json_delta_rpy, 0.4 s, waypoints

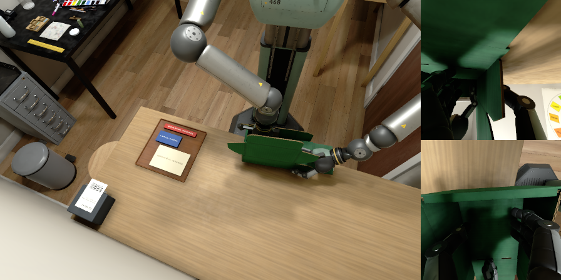R 441 -6 862, 0 -1 -100, -100 -9 0, 72, tips 0 -46 145, 23 44 146, 0 44 146, -23 44 147. L 506 140 855, 27 -78 -57, 95 30 3, 52, tips 0 8 143, 23 -67 142, 0 -62 147, -23 -62 147. Base. Camera 915 12 1774, -43 -22 -88, -29 95 -9

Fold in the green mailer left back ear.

{"right": {"position": {"x": 0.9, "y": -1.0, "z": -2.5}, "rotation": {"roll": 0.0, "pitch": 0.1, "yaw": -0.2}, "grip": 0.66, "thumb": {"thumb_x": 0.0, "thumb_y": -8.0, "thumb_z": -1.0}, "index": {"index_x": 0.0, "index_y": 6.0, "index_z": 0.0}, "middle": {"middle_x": 0.0, "middle_y": 6.0, "middle_z": 0.0}, "ring": {"ring_x": 0.0, "ring_y": 6.0, "ring_z": 0.0}}, "left": {"position": {"x": -3.4, "y": 0.8, "z": -9.7}, "rotation": {"roll": 1.1, "pitch": -2.1, "yaw": 0.0}, "thumb": {"thumb_x": 0.0, "thumb_y": -0.3, "thumb_z": -0.1}, "index": {"index_x": 0.0, "index_y": -1.8, "index_z": 0.4}, "middle": {"middle_x": 0.0, "middle_y": -0.2, "middle_z": 0.0}, "ring": {"ring_x": 0.0, "ring_y": 0.8, "ring_z": -0.5}}, "base": {"forward": 0.0, "left": 0.1, "turn_left": 0.0}}
